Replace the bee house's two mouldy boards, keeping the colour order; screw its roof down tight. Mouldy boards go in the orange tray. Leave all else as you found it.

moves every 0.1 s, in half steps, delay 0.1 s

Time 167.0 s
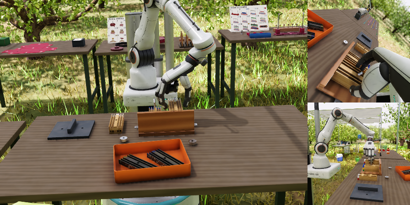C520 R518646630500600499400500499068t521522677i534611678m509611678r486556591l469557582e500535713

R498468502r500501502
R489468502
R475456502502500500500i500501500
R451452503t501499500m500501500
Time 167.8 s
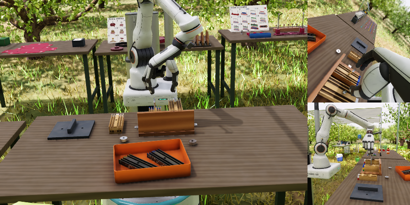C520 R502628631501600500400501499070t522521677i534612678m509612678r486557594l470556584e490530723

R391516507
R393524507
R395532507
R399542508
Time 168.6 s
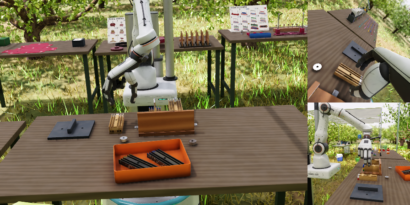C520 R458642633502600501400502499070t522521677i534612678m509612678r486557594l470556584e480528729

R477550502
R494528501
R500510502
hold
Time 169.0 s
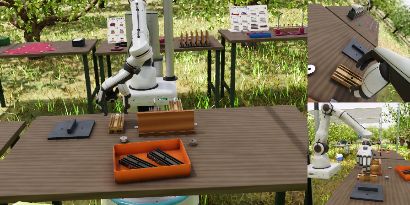C520 R451653634501600501400501499070t522521677i534612678m509612678r486557594l470556584e480529723

R500500502
hold
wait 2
R502500500
hold
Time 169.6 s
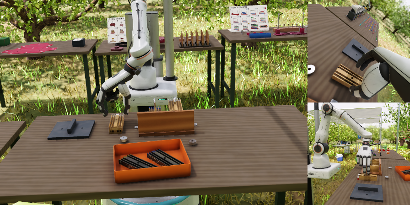C520 R451653634500600500400500499070t522521677i534612678m509612678r486557594l470556584e480529723

R500500502
hold
hold
R500510502500498500500t500502500i500497500m500498500
R500524502t500506500m500497500r500500499
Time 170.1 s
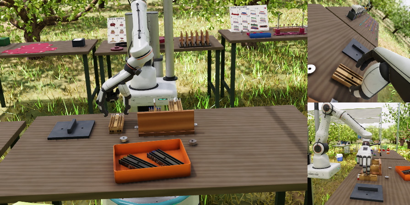C520 R451654634500600500400500499070t522521677i534612678m509612678r486557594l470556584e480529723

R500534502500498500500t500502500i500498500m500498500r499500500
R500536502t500506500i500497500m500497500r500500499
R500538502t500499500i500500501m501500500r500500501
R500538502i500501500
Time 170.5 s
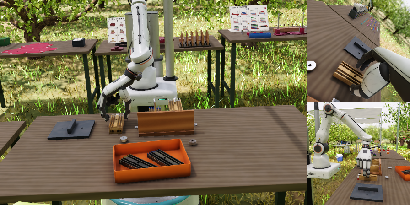C520 R451660634500600501400500498064t522525677i534609678m509609678r486557593l470556584e480530719

R500528502i500501500m500501500
R500516502t500503500i500495499m500497500
R500508502t500505500m500495500
Ri500495500m500495500
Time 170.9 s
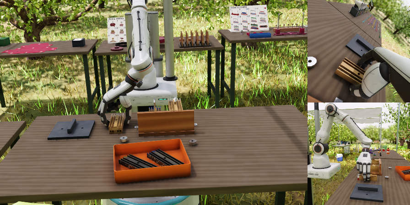C520 R451667634500600500400500498063t522524677i534609678m509609678r486557594l470556584e480532715

Rt500504500i500496500m500495500
Rt500504500i500501500m500495500
Rt500499500m500499500
Rt500508499i500496500m500497499r500501498l500500499
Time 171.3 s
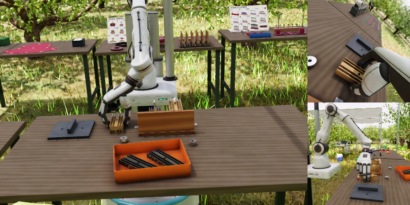C520 R451667634500600500400500498054t522528677i534604678m509603678r486557594l470556584e480532715

Rt501516497i499491499m499493498r500500496l500500496
Rt501523495i499488498m499490497r500500496l501501496
Rr500500496l501501496
R500488500t501523495i499488498m500488497r500500496l501501496
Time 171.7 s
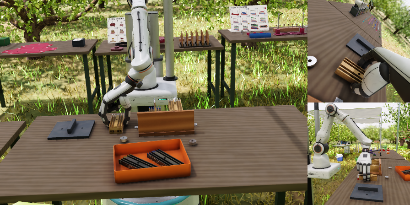C520 R451667634500600500400500498052t522530677i534603678m509603678r486557591l470556582e480532715

R500476500r500500496
R500472500r500501496l500501497
R504472503r500501496l500501497
R518454501
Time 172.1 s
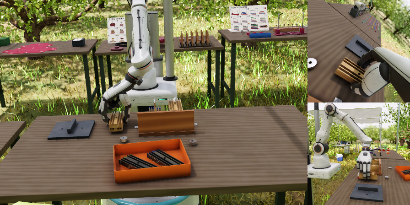C520 R452664634500600500400500498051t521531677i534602678m509602678r486557586l470557577e480531717

R537434499r499501496l500501497
R554422495
R566420494
R574422493500502500500r500502498l500501499
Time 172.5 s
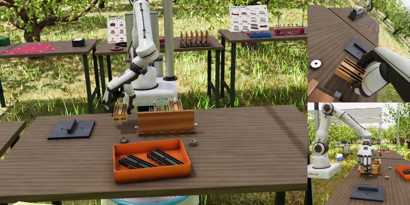C520 R459651633500600500400500498051t521531677i534602678m509602678r486558581l469559574e481529724

R580424494
R584430495
R589436494r499502499
R589450492
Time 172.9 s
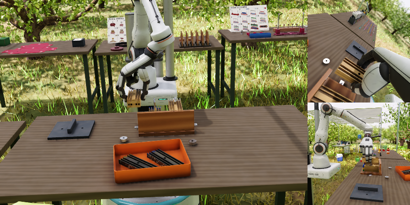C520 R476635632499600499400499499051t521531677i534602678m509602678r486560580l469560573e483528728

R583466493500502498500
R562494495
R535516496
R514522499
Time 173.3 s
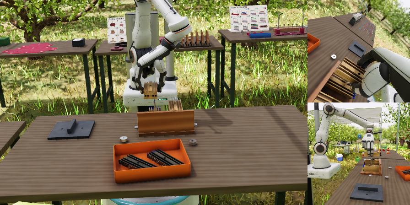C520 R493628630499600499400499500050t521531677i534602678m509602678r485561579l469560573e488529725

R504514501
R500506502
R498500502500500498500
hold
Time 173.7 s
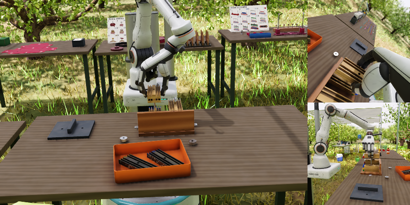C520 R496631630499600500400499500051t521531677i534602678m509602678r485561579l469560573e489530723

hold
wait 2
R498500502
R498504502
R498508502500498498500
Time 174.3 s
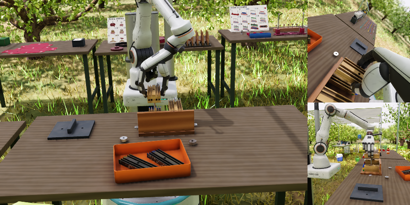C520 R496632630500600500400500500051t521531677i534602678m509602678r485561579l469560573e489530723

R498508502
R498508502500500500500
R498508502
R500510502
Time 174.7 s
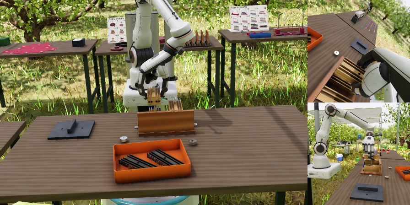C520 R495634630500600500400500499051t521531677i534602678m509602678r485561579l469560573e489530722

R500508502t503523495
R498508502
R498508502
R498510502
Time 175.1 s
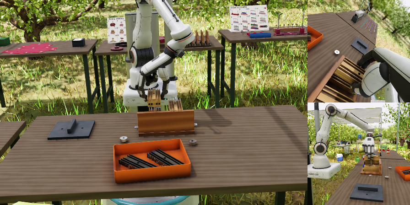C520 R496636630500600500400500499051t522531677i534602678m509602678r485561579l469560573e489530721

R500508502
R499508504
R497508504
R497508504
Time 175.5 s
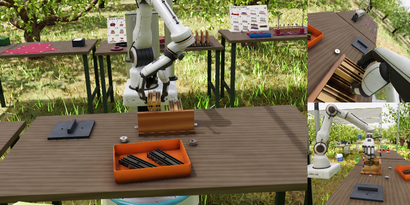C520 R496639630500600500400500499051t522531677i534602678m509602678r485561579l469560573e490531721

R497508504
R500510502
R500510502
R498508502t500523495
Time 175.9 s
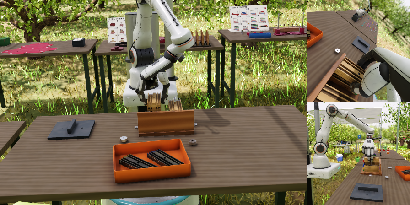C520 R495641630500600500400500499051t523531677i534602678m509602678r485561579l469560573e490531720

R498508502
R498506502
hold
hold
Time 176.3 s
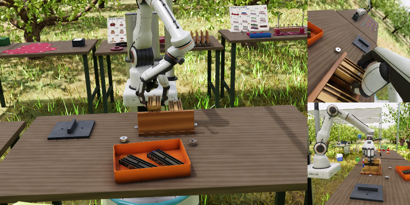C520 R495644630500600500400500499051t522531677i534602678m509602678r485561579l469560573e490531719

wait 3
R497496504
hold
hold
R499508504
R500518502
R500522502
